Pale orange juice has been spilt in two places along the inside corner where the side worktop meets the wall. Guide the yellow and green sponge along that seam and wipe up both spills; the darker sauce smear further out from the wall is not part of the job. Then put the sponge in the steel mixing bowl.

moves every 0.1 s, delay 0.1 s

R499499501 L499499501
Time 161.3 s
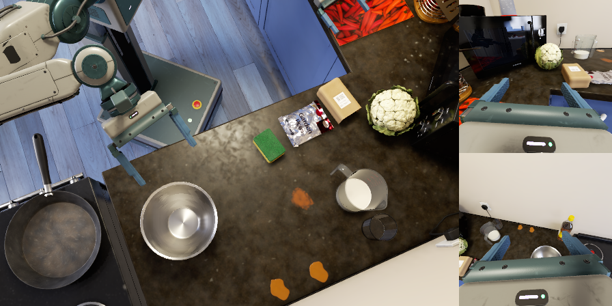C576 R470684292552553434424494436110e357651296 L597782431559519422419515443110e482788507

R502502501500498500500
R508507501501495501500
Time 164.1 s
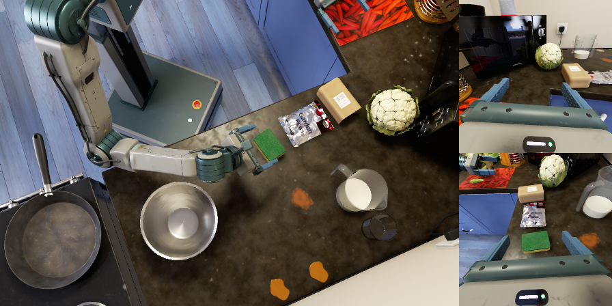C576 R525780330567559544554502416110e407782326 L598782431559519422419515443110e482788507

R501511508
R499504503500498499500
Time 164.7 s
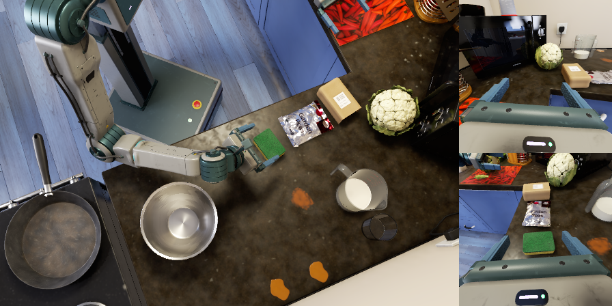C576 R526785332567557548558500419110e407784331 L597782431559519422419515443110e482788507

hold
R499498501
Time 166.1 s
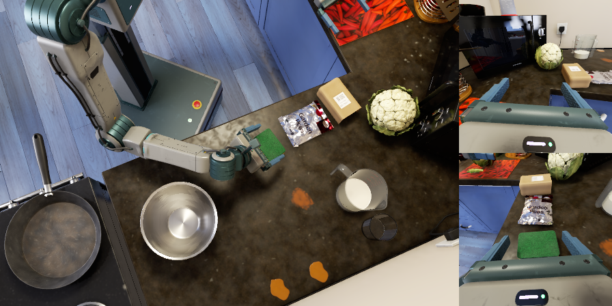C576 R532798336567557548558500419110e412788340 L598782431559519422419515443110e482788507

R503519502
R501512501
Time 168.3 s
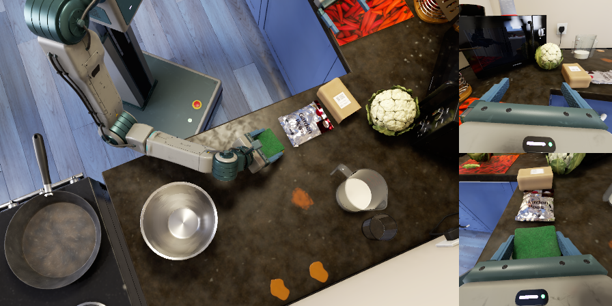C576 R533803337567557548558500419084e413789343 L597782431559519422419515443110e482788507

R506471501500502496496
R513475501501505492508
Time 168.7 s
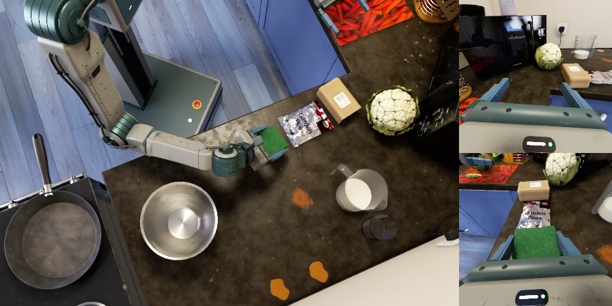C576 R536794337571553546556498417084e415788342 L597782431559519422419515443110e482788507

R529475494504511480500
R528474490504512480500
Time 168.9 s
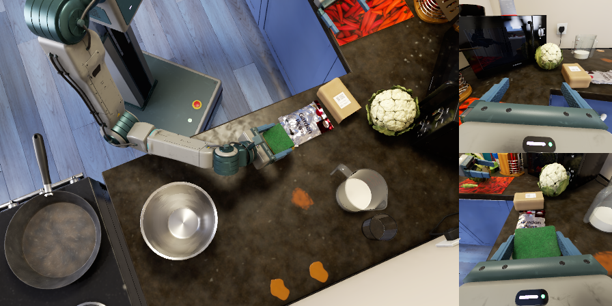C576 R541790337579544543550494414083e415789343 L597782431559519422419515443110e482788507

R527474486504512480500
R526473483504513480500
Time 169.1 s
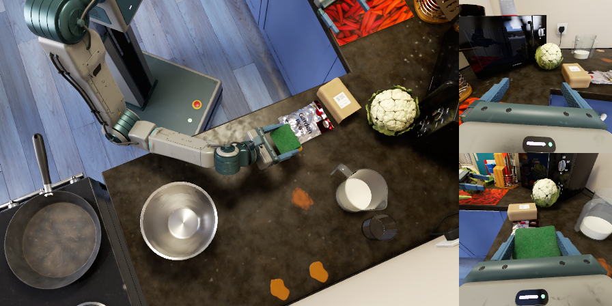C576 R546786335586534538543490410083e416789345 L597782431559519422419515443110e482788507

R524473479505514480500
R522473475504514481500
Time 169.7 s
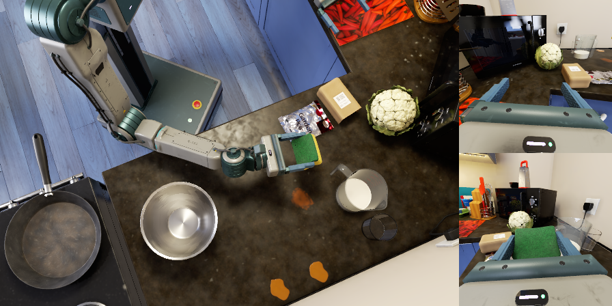C576 R557773322599501516516488402083e420789347 L597782431559519422419515443110e482788507

R511473458504519486500
R508473456504520487500
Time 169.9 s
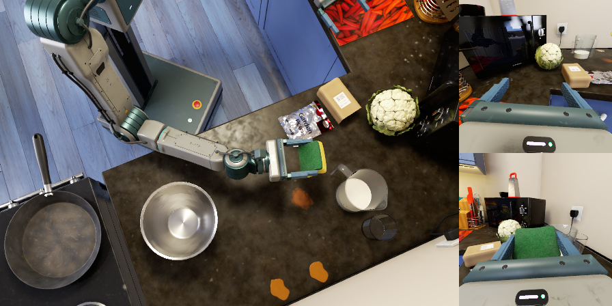C576 R560769315599492506505489401083e422789346 L597782431559519422419515443110e482788507

R505475453504521489500
R503477452505521490500
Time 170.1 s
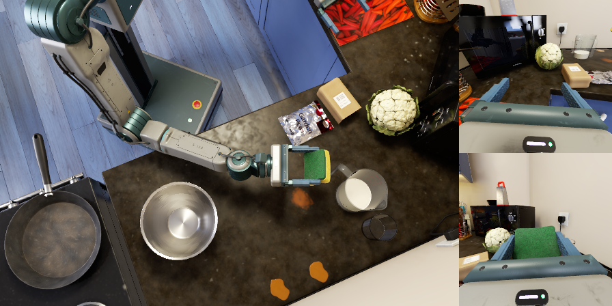C576 R561764308599485494493491401083e424788346 L597782431559519422419515443110e482788507

R501479451505522492500
R498481451506522493500
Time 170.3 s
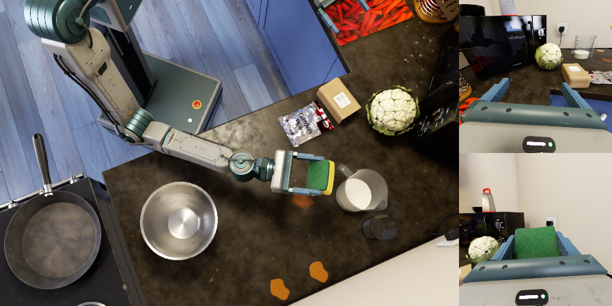C576 R562761299596480482480495402083e426787345 L597782431559519422419515443110e482788507

R496484450507522495500
R495489451508522497500
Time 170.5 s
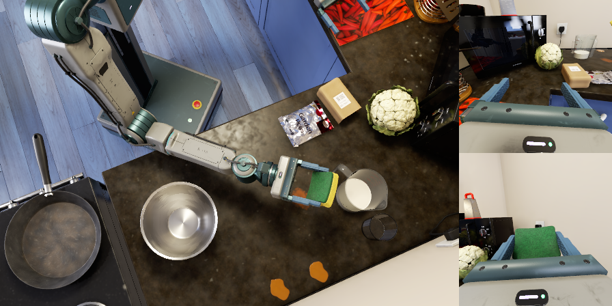C576 R562758291592477469468499405083e429786344 L597782431559519422419515443110e482788507

R494494452510522500500
R493500454511521503500
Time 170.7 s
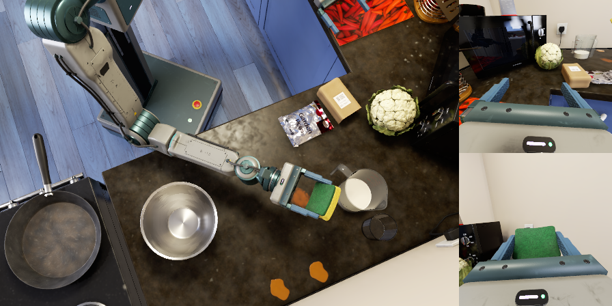C576 R561756282587477457456504410083e431785343 L597782431559519422419515443110e482788507

R494507457512520507500
R495513460513518509500
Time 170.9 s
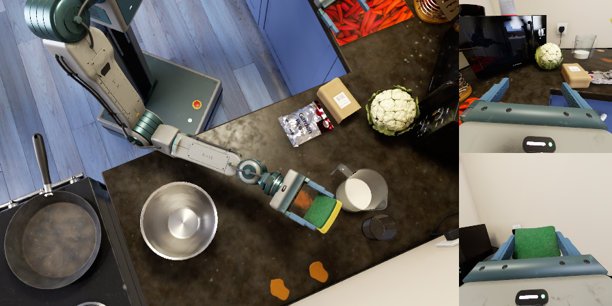C576 R560756274581482445446509417083e434784342 L597782431559519422419515443110e482788507

R496520464514516511500
R497524468514514513500
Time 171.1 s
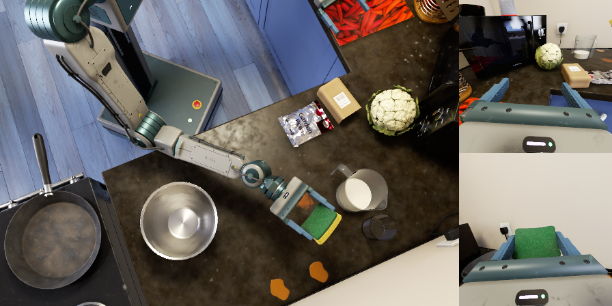C576 R560759268576491435437512424083e436783340 L597782431559519422419515443110e482788508

R499529472514512515500
R501532475514509516500
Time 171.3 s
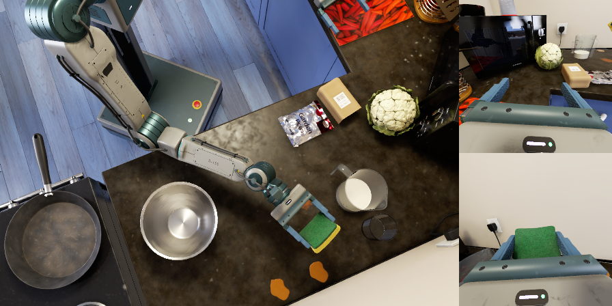C576 R560764262571502429430513430083e439781339 L597782431559519422419515443110e482788508

R503536478515507517500
R504538480515505518500
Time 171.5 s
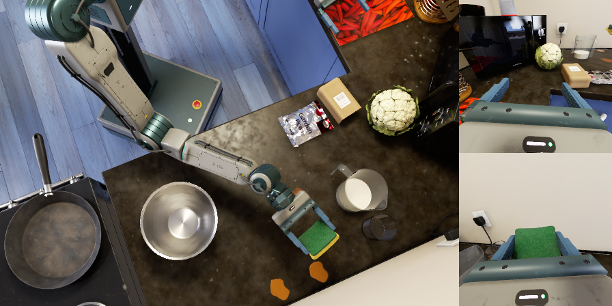C576 R560769258566514426425511435083e442779338 L597782431559519422419515443110e482788508

R505539482515504518500
R505540483514502518500
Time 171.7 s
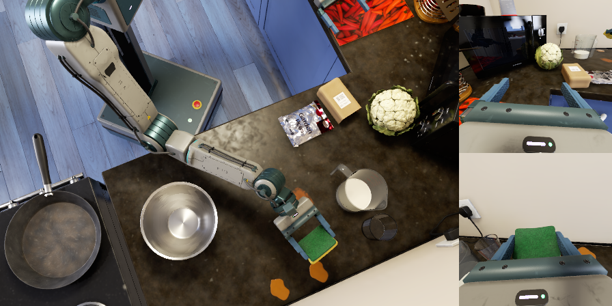C576 R561776254562527426422509438083e446776336 L597782431559519422419515443110e482788508

R505539484514501518500
R505537485513500517500
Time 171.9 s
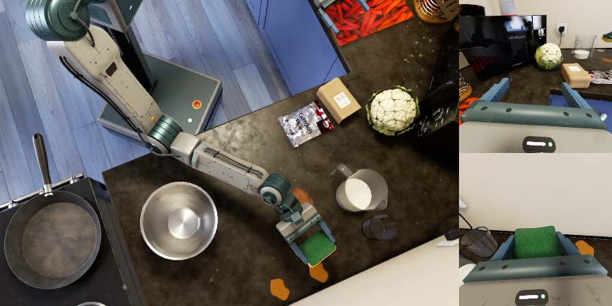C576 R562783252557540428420506440083e450773334 L597782431559519422419515443110e482788508

R504529488510500514500
R502521492507500510500
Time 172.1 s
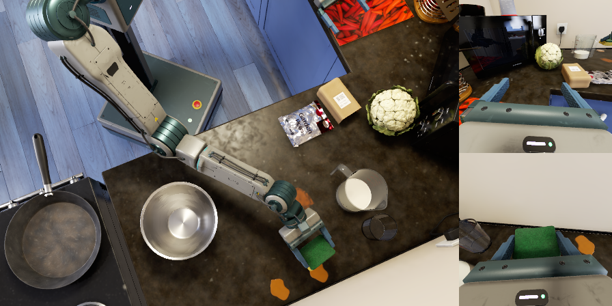C576 R563790249553550432420502440083e454769331 L597782431559519422419515443110e482788508

R500511496504500505500
hold
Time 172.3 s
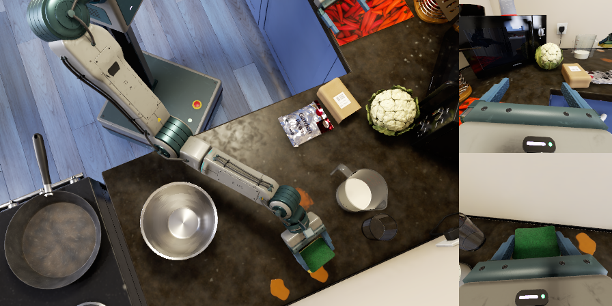C576 R564794247550556434420500440083e457766330 L598782431559519422419515443110e482788508

hold
hold
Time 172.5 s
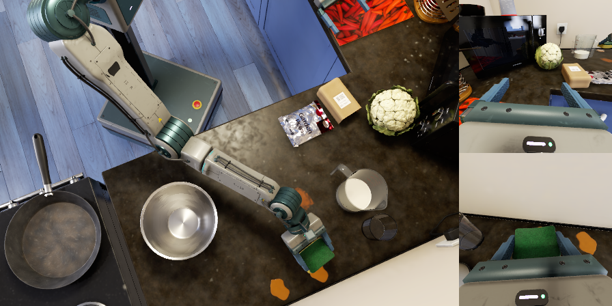C576 R564794247549557434420500440083e458765329 L597782431559519422419515443110e482788508

R499498500500500500500
hold
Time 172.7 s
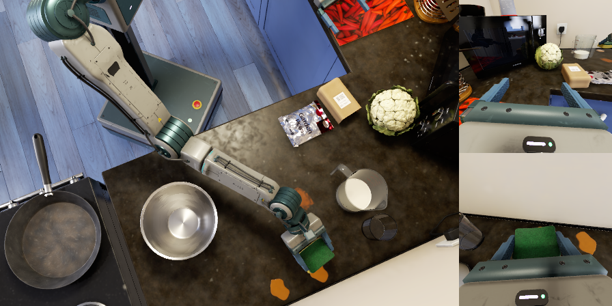C576 R564794247549557434420500440083e458765329 L597782431559519422419515443110e482788508

R499497501 L499498501
R499497501e502503499 Le503504499
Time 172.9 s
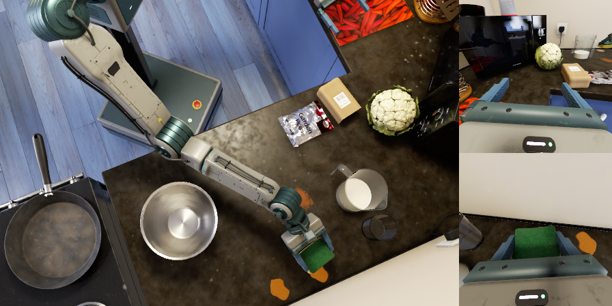C576 R564794247549557434420500440083e458765329 L597782431559519422419515443110e482788508

Re502508498 Le504509500
Re502513498 L499498500e506515500
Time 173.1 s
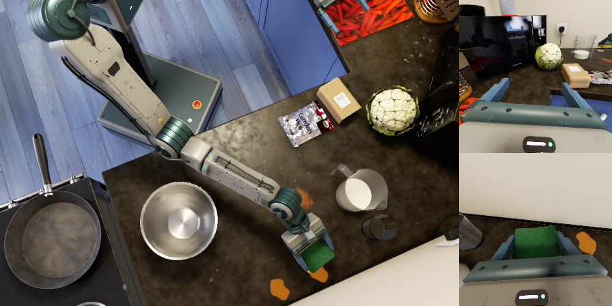C576 R564794247549557434420500440083e458765329 L597782431559519422419515443110e482788508

Re503516497 Le507517501
Re503517497 L500498500e508518501
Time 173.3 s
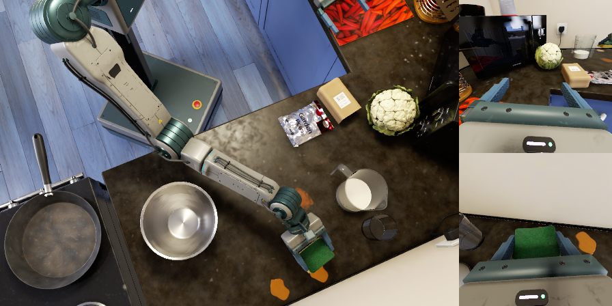C576 R564794247549557434420500440083e458768329 L597782431559519422419515443110e483790508

Re503515497 Le507516501
R499499500e503511498 L499499501e506513500
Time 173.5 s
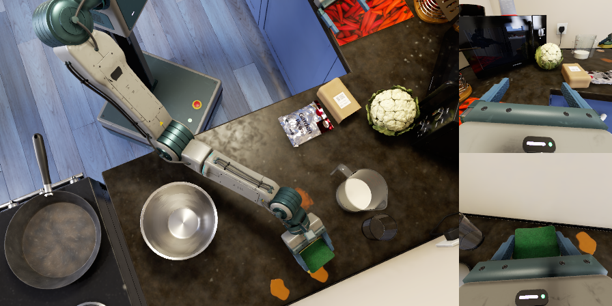C576 R564794247549557434420500440083e458771329 L597782431559519422419515443110e484793508

hold
R499499501
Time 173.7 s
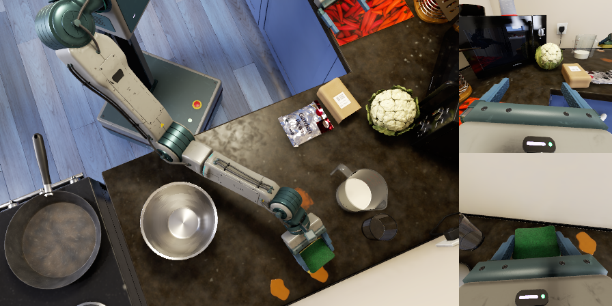C576 R564794247549557434420500440083e458773328 L597782431559519422419515443110e485796509

hold
hold
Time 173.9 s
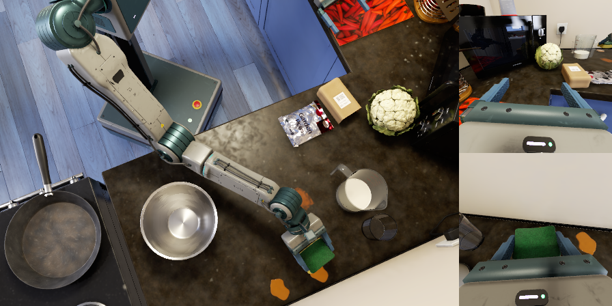C576 R564794247549557434420500440083e458774328 L597782431559519422419515443110e485797509

L499499500
hold
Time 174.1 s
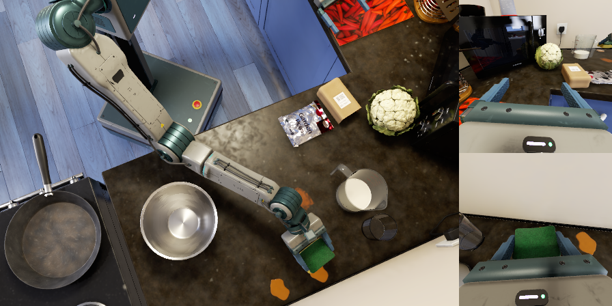C576 R564794247549557434420500440083e458774328 L597782431559519422419515443110e485796509

hold
R501502495
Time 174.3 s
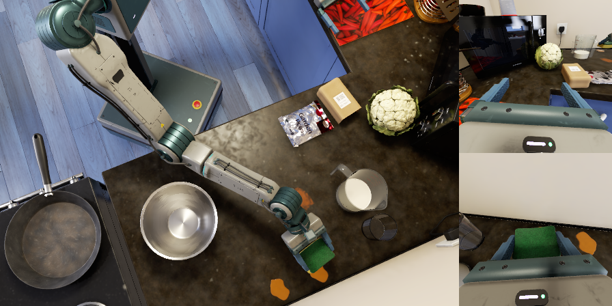C576 R564794247549557434420500440083e458774328 L597782431559519422419515443110e485796509

R504506489
R508511479500499500500
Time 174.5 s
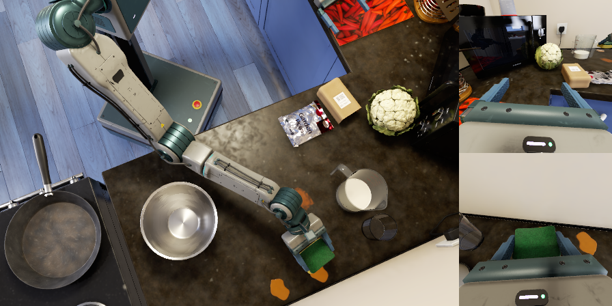C576 R564795247549557434420500440083e459774328 L597782431559519422419515443110e485796509

R511515473
R512519470
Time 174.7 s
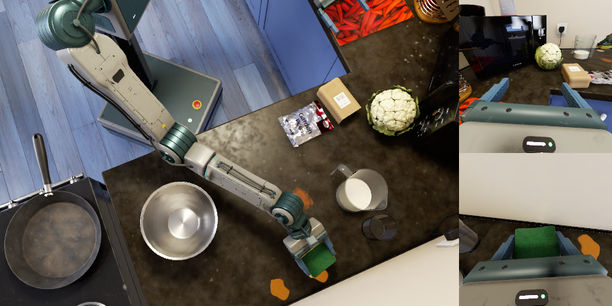C576 R566797243549557435420500440083e460771327 L597782431559519422419515443110e485796509

R512521471500499500500
R508522478
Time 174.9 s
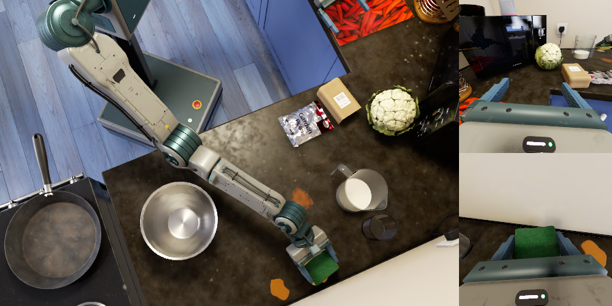C576 R568800239550557435421500439083e464766324 L597782431559519422419515443110e485796509

R504520485
R496514491501503500500
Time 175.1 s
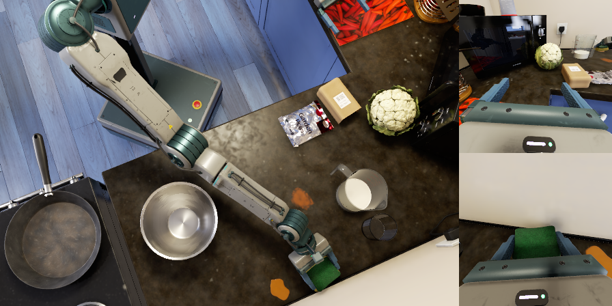C576 R570805233550557435421500439083e469759322 L598782431559519422419515443110e485796509

R490506492501507500500
R484503490500510500500
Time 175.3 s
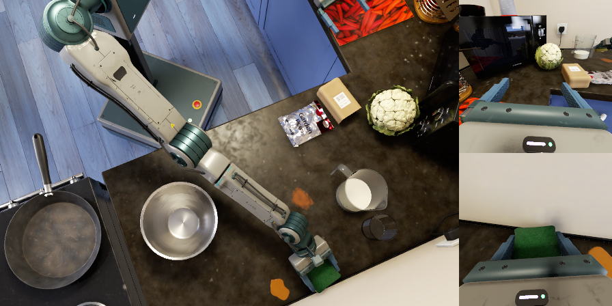C576 R570806232550557435421500439083e471755321 L597782431559519422419515443110e485796509

R481502487500512500500
R479502487500512501500
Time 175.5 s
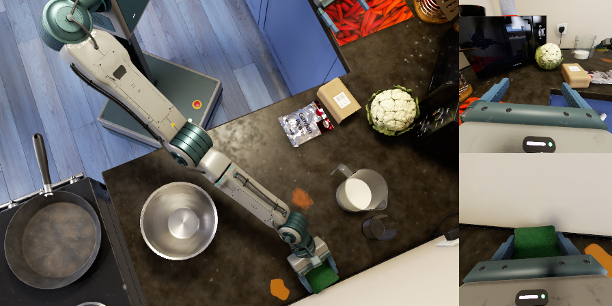C576 R568807231546557432417501445083e472754321 L597782432559519422419515443110e485796509

R477501488500513501500
R476501489500513501500
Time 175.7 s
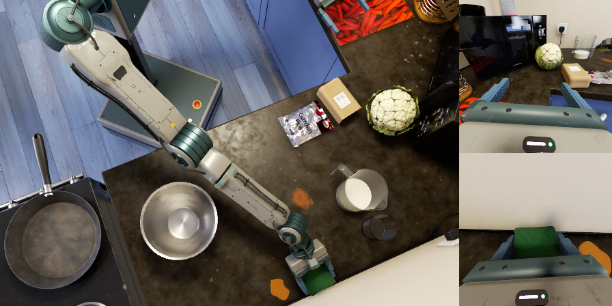C576 R566807229541557429413501450083e472754320 L598782432559519422419515443110e485796509

R475501490500513501500
R475501491500513501500
